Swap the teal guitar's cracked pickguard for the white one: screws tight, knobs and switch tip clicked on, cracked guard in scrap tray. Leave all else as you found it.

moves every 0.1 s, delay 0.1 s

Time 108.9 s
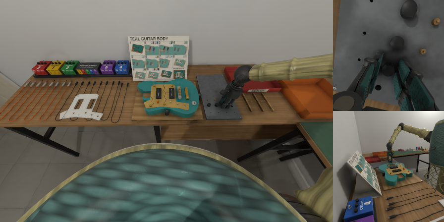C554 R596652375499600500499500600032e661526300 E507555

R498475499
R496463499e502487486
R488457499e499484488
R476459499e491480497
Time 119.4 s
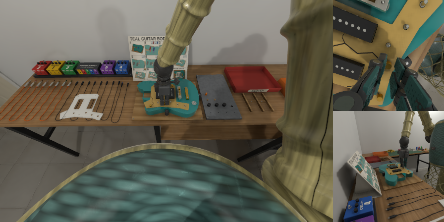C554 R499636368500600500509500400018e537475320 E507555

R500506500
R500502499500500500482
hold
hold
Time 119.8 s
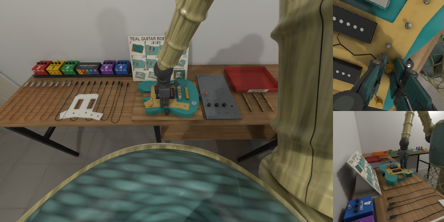C554 R498639368500600500509500400018e536477321 E507555

hold
R499500499500496500500
R499500500500476500500e520504509
R499500500500454500500
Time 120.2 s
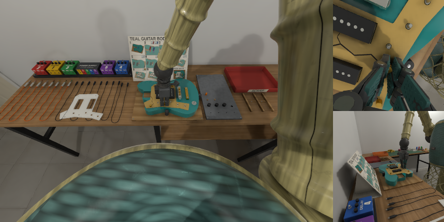C554 R498639368500600500512500401008e536477321 E507555

R499500500499443501500
R499500500499441501500e547514520
R499500500499442501500
R499500500499442501500e548521520
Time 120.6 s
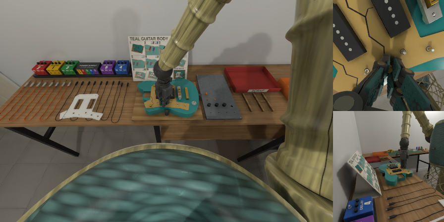C554 R498639368500600500578500438007e551481328 E507555

R499500500499442501500
R499500500499442501500e546526519
R499500500500442501500e545528518
R499500500499442501500
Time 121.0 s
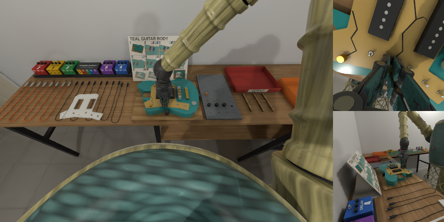C554 R498639368500600500598500521007e569490335 E507555

R499500500499443501500e536528514
R499500500500444501500e532527512
R499500500500445501500e528526510
R499500500500447500500e524525509
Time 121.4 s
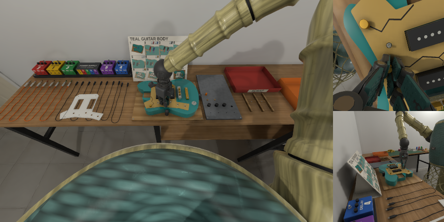C554 R498639368500600500547500588007e584501341 E507555

R499500500500448500500
R499500500500448500500e519521507
R499500500500448500500
R499500501499448500500e515521506
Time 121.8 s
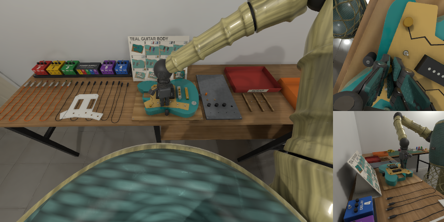C554 R499639368500600500468500595007e593511345 E507555

R499500501499448500500
R499500501500447500500e513518504
R499500500500447501500
R499500501500449501500e511516503
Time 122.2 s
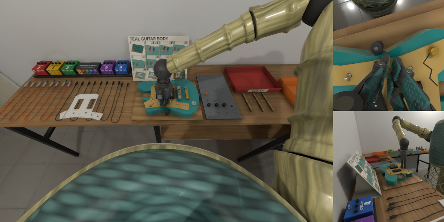C554 R498639368500600500410500543007e599519347 E507555

R499500501500450500500e510516504
R499500501500450500500
R499500501500450500500e508514503
R499500501500450500500
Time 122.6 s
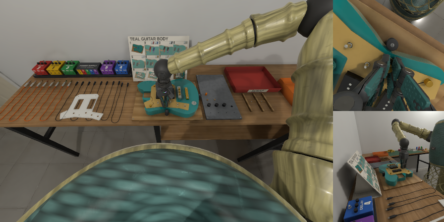C554 R498639368500600500405500467007e603525348 E507555

R499500501500450500500e506513502
R499500501500456500500
R499500501500475500500
hold
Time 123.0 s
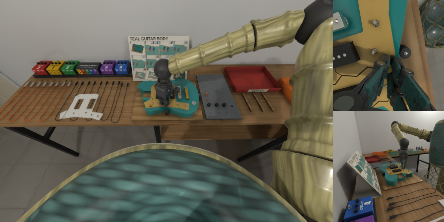C554 R498639368499600500452500412007e606530349 E507555

hold
R499500500500501500511
R499500500500504500500e502500500
R500500500500522500500e499498500
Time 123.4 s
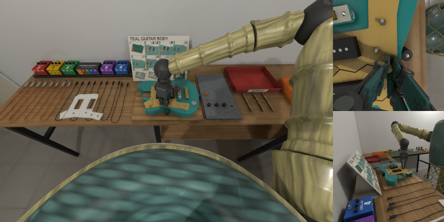C554 R498639368499600500458499409009e606531349 E507555

R500500499500541500500
R500499499500549500500e494488498
R499500499500550500500
R500500500500550500500e492489498
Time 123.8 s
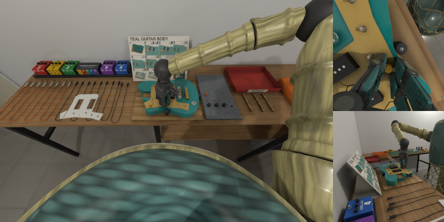C554 R499639368499600500418499442019e605528349 E507555

R500500500500550500500
R500499500500551500500e492486497
R499499500500551500500
R500500500500552500500e491484496
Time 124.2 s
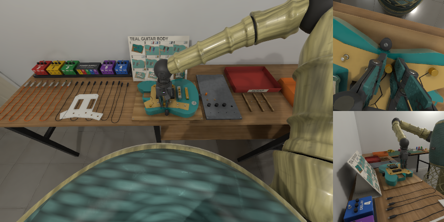C554 R498639368500600500401500516019e601522347 E507555

R500499500500552500500
R500500499500552500500e489484496
R499499500500552500500
R500500500500552500500e486482495
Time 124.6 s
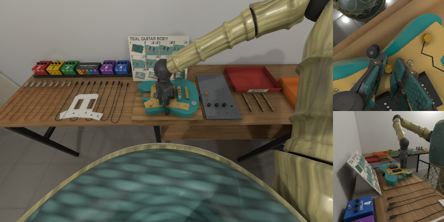C554 R498639368499600500442500582019e596515346 E507555

R500499500500553500500
R500500500500553500500e483480493
R499500500500552500500
R499499500500553500500e479478492
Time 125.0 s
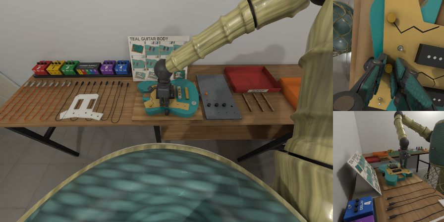C554 R498639368499600500519500598019e589506343 E507555

R500499500500555500500
R500500500500557500500e472476489
R500500499500557500500
R500500500500557500500
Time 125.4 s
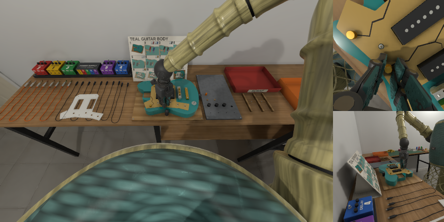C554 R498639368499600500586501551019e578496339 E507555

R500499500500557500500e464477485
R499499500500558500500
R500500500499558500500
R500499500499557500500e461484484
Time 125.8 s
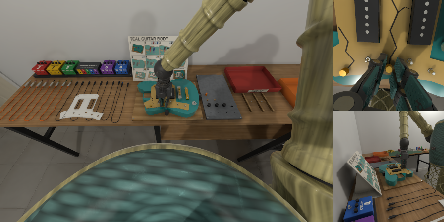C554 R498639368499600500594501466019e561485332 E507555

R499499499500557500500e462486484
R500500499500557500500
R500500500500549500481
R500500500500527500500
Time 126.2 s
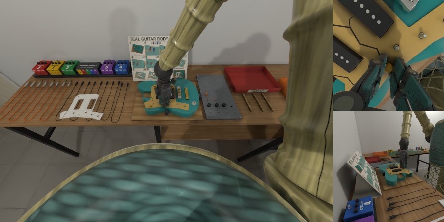C554 R498639368499600500533500406019e543479324 E507555

R500500500500500500500e502501500
R499500500500471500500e521505509
R499500500500451500500
R499500500500443500500e542512518
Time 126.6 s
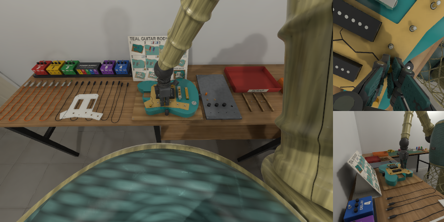C554 R498639368499600500528500404008e542478324 E507555

R499500500500442500500
R499500500500441501500e547519519
R499500500500441501500
R499500500499441501500e547525519
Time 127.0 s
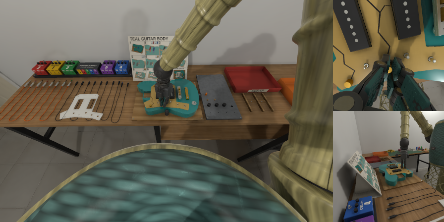C554 R498639368500600500591500460007e559484331 E507555

R499500500499441501500e546528519
R499500500500441501500e542529517
R499500500500442500500
R499500500500443500500e533528512
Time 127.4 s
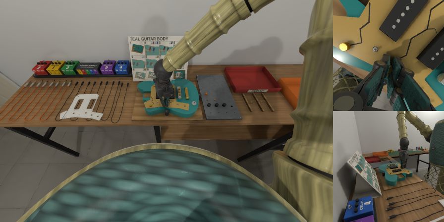C554 R498639368500600500589500546007e577495338 E507555

R499500500500444500500
R500500500499446501500e526526509
R500500500499447500500e524525509
R499500500500448500500
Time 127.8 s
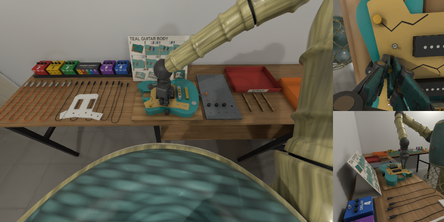C554 R498639368500600500524500597007e589505343 E507555

R499500500500448500500e518521507
R499500500500448500500
R500500500500447500500e515519505
R500500500500447500500
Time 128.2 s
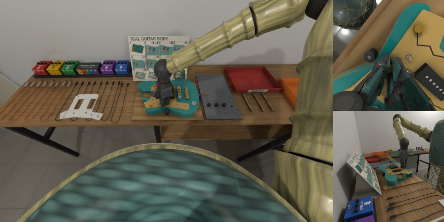C554 R498639368500600500447500585007e596515346 E507555

R500500500500448500500e512518504
R499500500500448500500
R499500500500449500500e509516503
R499500500500450500500
